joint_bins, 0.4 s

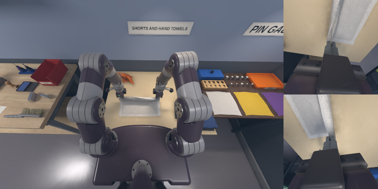R joints -8 33 22 104 0 20 -81, 425 -135 914, 1 0 -100, 100 0 1, 4. L joints -3 30 27 101 0 21 -87, 427 168 914, 1 0 -100, -100 0 -1, 4. Torso joints 761. Base. Head 0 58. Camera 12 0 1623, 53 0 -85, 0 -100 0

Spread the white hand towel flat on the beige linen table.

131 167 121 87 128 137 125 0 129 169 120 86 128 137 127 0 128 128 128 128 128 128
